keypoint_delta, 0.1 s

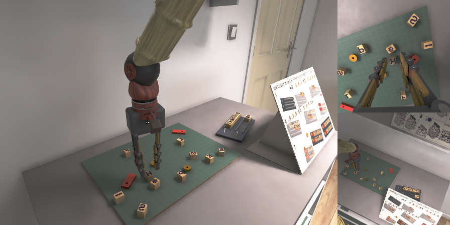R -60 372 471, 1 100 1, -91 1 -41, 34. Base. Camera 445, 0 40 91, 100 1 0

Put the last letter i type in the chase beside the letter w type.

R456500461497501503502500493 B500500500
